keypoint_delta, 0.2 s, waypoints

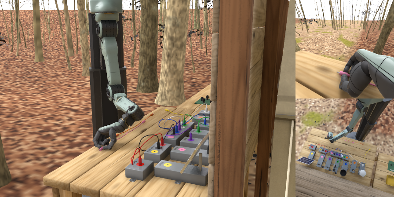R -250 623 1539, -27 82 -51, -93 -8 36, 0, tips 22 41 129, 24 68 131, 8 53 89, -13 49 80. Base. Camera 625, 0 23 97, 100 2 0

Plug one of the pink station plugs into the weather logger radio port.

R500497500496500502504501498t501507496i502492495m500500496r500500496 B500500500
